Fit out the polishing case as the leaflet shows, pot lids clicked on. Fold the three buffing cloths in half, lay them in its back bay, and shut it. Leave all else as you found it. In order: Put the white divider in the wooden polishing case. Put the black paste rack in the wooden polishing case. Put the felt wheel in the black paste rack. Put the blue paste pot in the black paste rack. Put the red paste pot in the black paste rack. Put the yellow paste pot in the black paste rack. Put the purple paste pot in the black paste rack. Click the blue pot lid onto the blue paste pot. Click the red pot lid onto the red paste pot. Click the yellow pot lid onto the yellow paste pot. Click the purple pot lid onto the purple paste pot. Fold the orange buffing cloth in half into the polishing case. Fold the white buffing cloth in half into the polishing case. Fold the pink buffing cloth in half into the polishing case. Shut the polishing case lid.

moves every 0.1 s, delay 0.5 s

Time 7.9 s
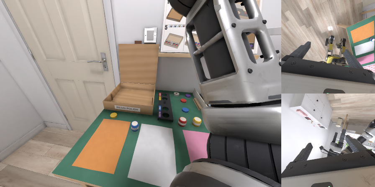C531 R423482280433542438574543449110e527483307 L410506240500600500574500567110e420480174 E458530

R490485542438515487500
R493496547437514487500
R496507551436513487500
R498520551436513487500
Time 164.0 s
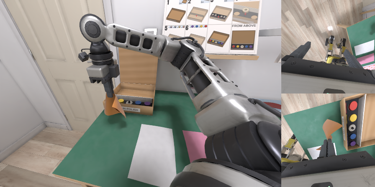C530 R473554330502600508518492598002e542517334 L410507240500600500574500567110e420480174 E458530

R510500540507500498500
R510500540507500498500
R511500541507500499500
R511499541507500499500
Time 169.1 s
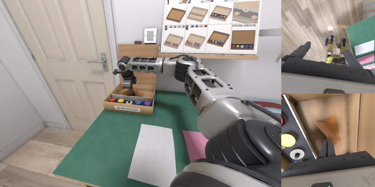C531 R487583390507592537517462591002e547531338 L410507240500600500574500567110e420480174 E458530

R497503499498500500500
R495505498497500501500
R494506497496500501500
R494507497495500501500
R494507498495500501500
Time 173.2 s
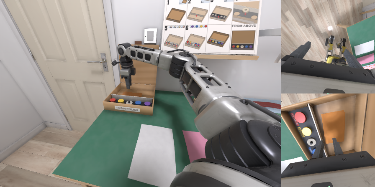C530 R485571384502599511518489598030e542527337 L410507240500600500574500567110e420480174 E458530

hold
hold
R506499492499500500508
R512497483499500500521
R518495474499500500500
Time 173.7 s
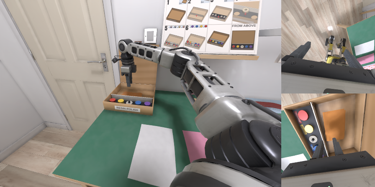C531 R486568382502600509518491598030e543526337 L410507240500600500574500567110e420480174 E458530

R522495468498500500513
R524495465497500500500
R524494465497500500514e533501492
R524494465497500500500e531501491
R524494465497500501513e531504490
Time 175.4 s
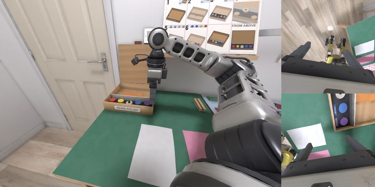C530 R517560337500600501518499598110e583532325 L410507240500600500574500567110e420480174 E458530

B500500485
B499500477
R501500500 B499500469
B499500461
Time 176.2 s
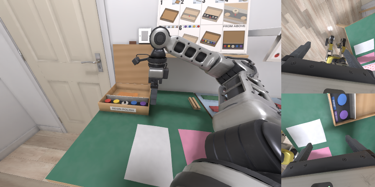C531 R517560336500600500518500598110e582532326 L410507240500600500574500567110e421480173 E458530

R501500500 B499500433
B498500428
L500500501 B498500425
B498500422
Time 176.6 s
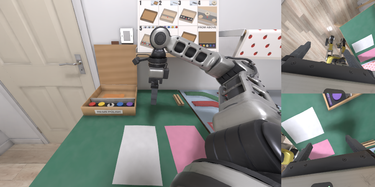C530 R517560336500600500518500598110e581533327 L410507240500600500574500567110e421480172 E458530

B499500421
B499501420
B498501419
B498500419
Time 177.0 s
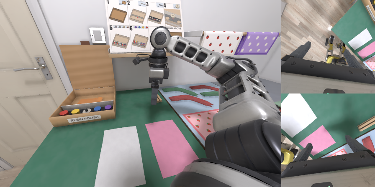C531 R518560336500600500518500598110e580533327 L410507240500600500574500567110e422480172 E458530

B498500421
B499500424
L500500499 B499500427
B499500430
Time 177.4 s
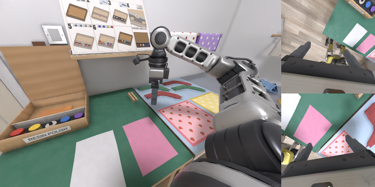C531 R518560336500600500518500598110e580533327 L410507240500600500574500567110e422480172 E458530

B498500434
B498500439
B499500445
B499500451
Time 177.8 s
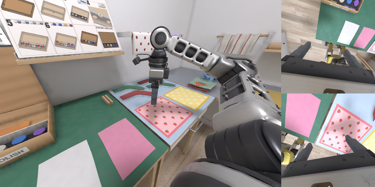C530 R518560336500600500518500598110e581533327 L410507240500600500574500567110e422480172 E458530

B499500457
L500500499 B499500464
R499500500 B500500472
B500500480
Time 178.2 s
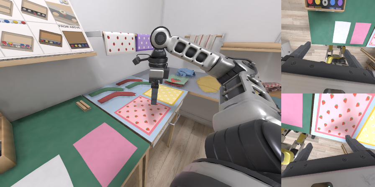C530 R518560336500600500518500598110e581533327 L411507240500600500574500567110e421480173 E458530

B500500488
R499500500 L500500499 B500500495
hold
hold
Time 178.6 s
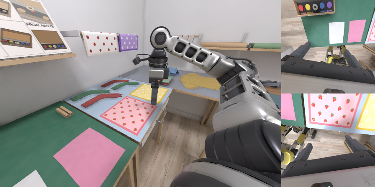C531 R518560336500600500518500598110e582533326 L411507240500600500574500567110e421480173 E458530

hold
hold
E507500
E526501
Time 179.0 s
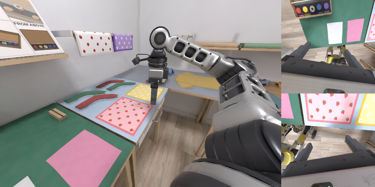C531 R517560336500600500518500598110e583532325 L410507240500600500574500567110e420480174 E458530

E556502
E588502
E617503
E638504
E649504
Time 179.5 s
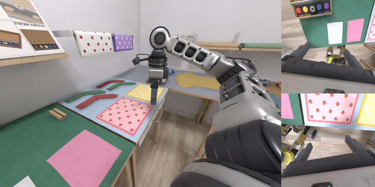C531 R518560336500600500519500598110e584532325 L411507240500600500575500567110e420480175 E458530

E650504
E641503
E621503
E593502
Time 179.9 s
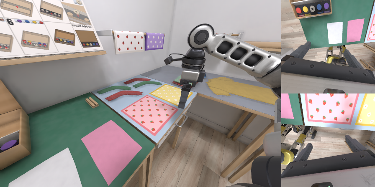C531 R553560325500600500549500587110e612532293 L420507269500600500592500539110e408480204 E477530

E559502
hold
hold
hold
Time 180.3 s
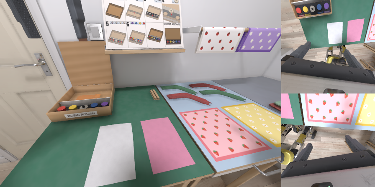C532 R603559274500600500592500539110e631532213 L464506310500600500597500475110e414480265 E514532

hold
hold
hold
hold
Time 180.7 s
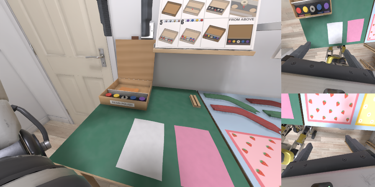C533 R613559239500600500600500507110e620532172 L493506318500600500584500445110e432479291 E533532

hold
L498499501
L494498502501498499500
L491497503502497498500
L488496504502497497500e488502494
L485495505502496496500e485502492
L481494505503495496500e483504491
L478494506503494495500e480507491
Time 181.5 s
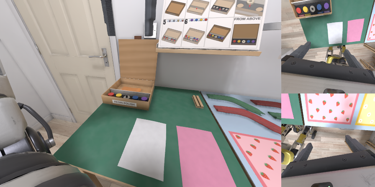C533 R613559237500600500600500506110e619532171 L494506318500600500583500444110e433480292 E534532

L476495506503493494500e478509490
L473495506503493494500e476510489
L471496506503493493500e475513489
L470498506503493492500e474516490
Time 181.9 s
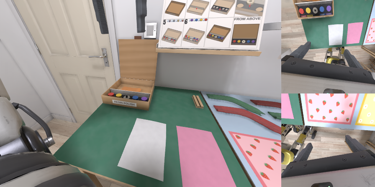C533 R613559237500600500600500506110e619532171 L489504320505600503586497449110e427481290 E534532

L470500506503493492500e473519490
L470502506503494491500e474521491
L470505506502495491500e474525492
L472507506502495490500e475528495
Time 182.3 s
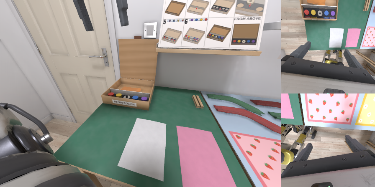C533 R613559237500600500600500506110e619531171 L478502322513599508590492457110e418484286 E534532

L475510506502496490500e477529497
L479512506501497490500e480531499
L484514506501499490500e483533503
L489517507501501491500e487533507
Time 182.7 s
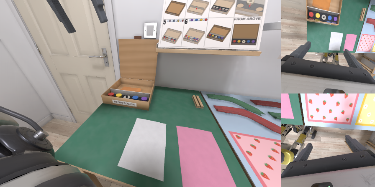C533 R613559237500600500600500506110e619532171 L465502325525596515592481466110e406493281 E534532

L495521509500503492500e490535511
L504527511499506493500e494537517
L515533512499510495500e500536524
L527538510499514497500e506533529
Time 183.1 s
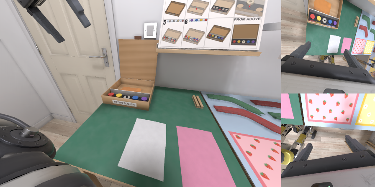C533 R613559237500600500600500506110e619532171 L453506328539590519590467471110e395507280 E534532

L536540507499517500500e512529533
L542540502499520503500e517523534
L546540496500522505500e521520534
Re499499500 L547537490502523505500e524515533
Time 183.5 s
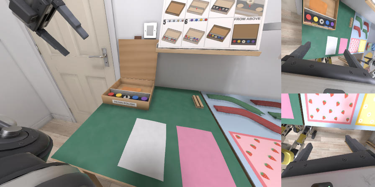C533 R613559237500600500600500506110e619532171 L451516332552584517583455467110e391523285 E534532

Re499500500 L546533485504524506500e526510530
L544529481505524506500e528505530
Re500500500 L541527478505524507500e529501527
Re500501500 L536527476506524507500e529497523
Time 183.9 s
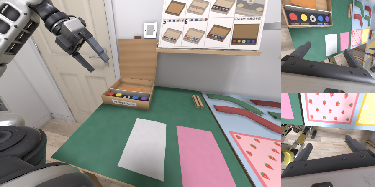C533 R613559237500600500600500506110e619531171 L466533335555584501572454448110e396535299 E534532

L531524475508523507500e529495520
Re500500500 L526522475508522507500e529492518
L522520476507521508500e529489516
L517519478507519508500e528487513
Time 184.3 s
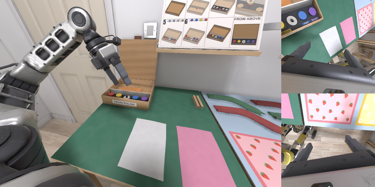C533 R613559237500600500600500506110e619531170 L487548329545589488551463422110e407541313 E534532

L512517480508518507500e525488510
L508516482508517506500e521487507
L506515485506515506500e519486505
L504513488506513506500e519487504
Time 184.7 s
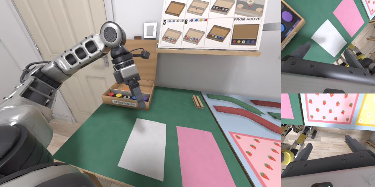C533 R613559237500600500600500506110e619531171 L501560318529595484523477405110e421539323 E534532

L502511490506511506500e517490504
L500509492504509505500e513491502
L499507494503507504500e509492501
L500505496503505503500e507493501
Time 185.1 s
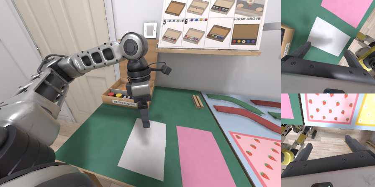C533 R613559237500600500600500506110e619531171 L507567308513599490497490401110e432533328 E534532

L500504497502504502500
hold
L499501500500501500500
L500500500
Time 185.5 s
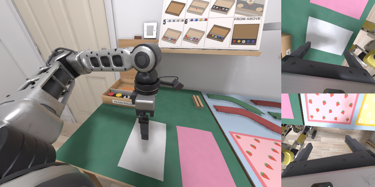C533 R613559237500600500600500506110e619531171 L508572304503600497480497402110e439528329 E534532

hold
hold
L500508500500500500487
L500517500500500500464
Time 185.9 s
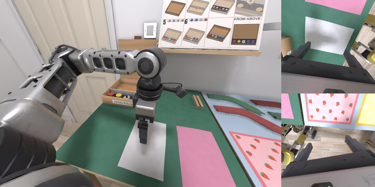C533 R613559237500600500600500506110e619531171 L508574302500600500474500403110e442526330 E534532

L500524501
L500529501501499500472
L500532501
L500531501
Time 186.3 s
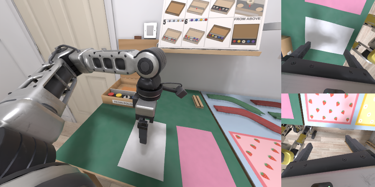C533 R613559237500600500600500506110e619531171 L508575302500600500473500404110e442526330 E534532

L500524501
L500516500
L500510500e500500500
L500507500e500499500
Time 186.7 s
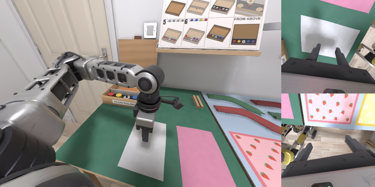C533 R613559237500600500600500506110e619531171 L508586303500600501474500403050e442531331 E534532

hold
hold
L500500500
hold
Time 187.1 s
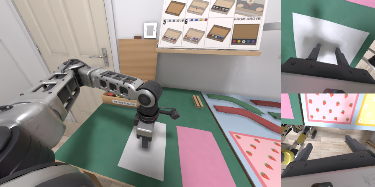C533 R613559237500600500600500506110e619531171 L508596303500600500474500403050e442536331 E534532

hold
L500501500
L500503500
L500503500
L500503500
L500504500
L500503500
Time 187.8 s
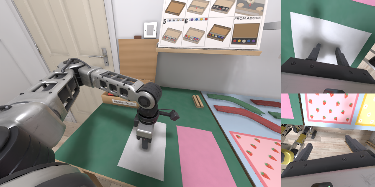C533 R613559237500600500600500506110e619531171 L508597303500600501474501403050e442536331 E534532

hold
hold
L500502500
L500502500500500500496
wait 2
L500503500500500499497
hold
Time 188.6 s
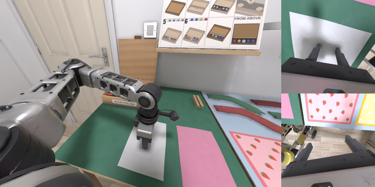C533 R613559237500600500600500506110e619531171 L508597303500600500474500403049e442536331 E534532

hold
L500503500501500500496
hold
L500503501500500500495
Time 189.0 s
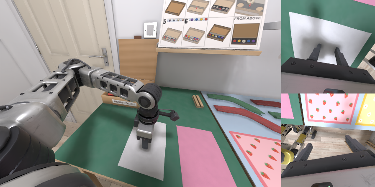C533 R613559237500600500600500506110e619531171 L508597303500600500474500403044e442536331 E534532

hold
L500502501501500500494
hold
L500503501500500500495
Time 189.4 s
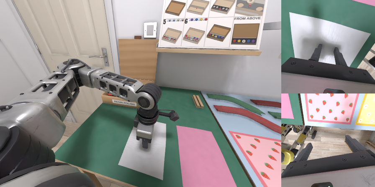C533 R613559237500600500600500506110e619531171 L508597303500600500474500403040e442536331 E534532

hold
L500503501500500500494
hold
L500503501500500500495
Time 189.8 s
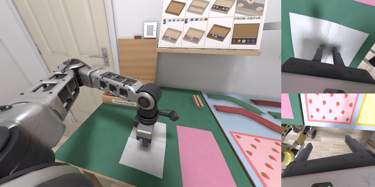C533 R613559237500600500600500506110e619531171 L508597303500600500474500403030e442536331 E534532

hold
L500503501500500500494
hold
L500503500501500500497
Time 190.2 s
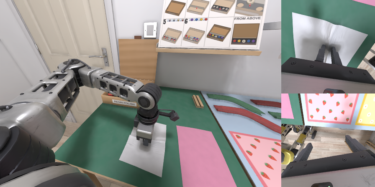C533 R613559237500600500600500506110e619531171 L508597303500600500474500403020e442536331 E534532

hold
L500503500500500500500
L500503501500500500495
hold
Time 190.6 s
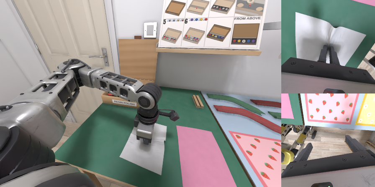C533 R613559237500600500600500506110e619531171 L508597303500600500474500403011e442536331 E534532

hold
hold
hold
hold
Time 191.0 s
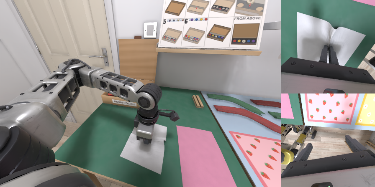C533 R613559237500600500600500506110e619531171 L508597303500600500474500403002e442536331 E534532

hold
L500496500
L499491501
L499484500
L500479500
L500477500
L500477500499500500500
L500477500
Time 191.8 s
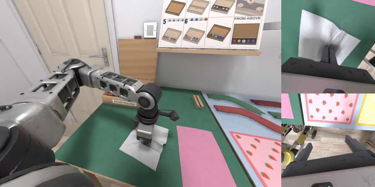C533 R613559237500600500600500506110e619531171 L508597303500600501474501403002e442536331 E534532

L500477501
L500478500
L500478500
L500477501
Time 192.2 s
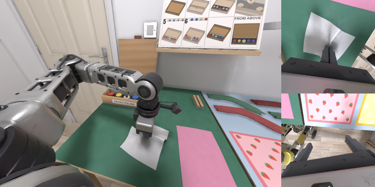C533 R613559237500600500600500506110e619531171 L508588303500600501474501403002e442532331 E534532

L499478503e497488497
L496478507
L493479512501499500500
L491481517502499500500
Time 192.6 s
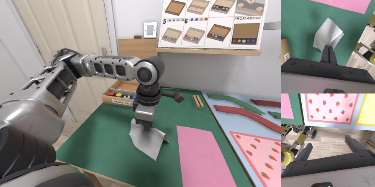C533 R613559237500600500600500506110e619531171 L508578303500600500474500403002e441528330 E534532

L490483520
L488484522502499500500
L488484522
L489484522502500500500
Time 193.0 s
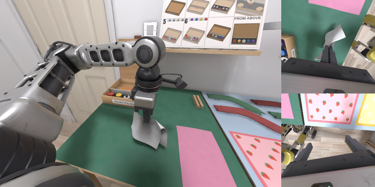C533 R613559237500600500600500506110e619531171 L507567305500600500474500403002e440523329 E534532

L489485521502500500500
L491488517
L494492512501499500500
L497496506
